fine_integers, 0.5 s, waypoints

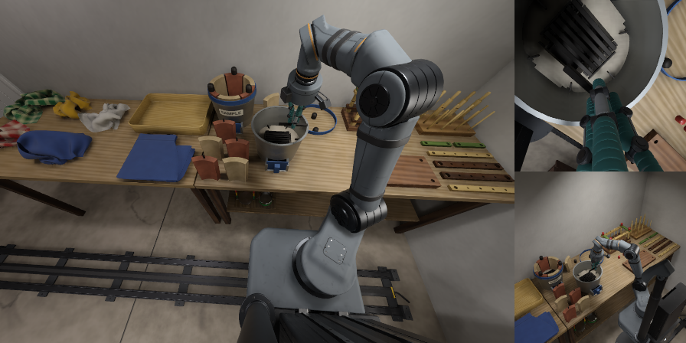R 549 59 208, 18 -1 -98, 98 0 18, 16. Base. Camera 9 173 675, 54 3 -84, 6 -100 0
54944,5948,20846,21231,21242,1859,1558,0,0,0

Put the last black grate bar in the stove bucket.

53860,10895,11846,21102,21141,2253,0,-3,-60,-1
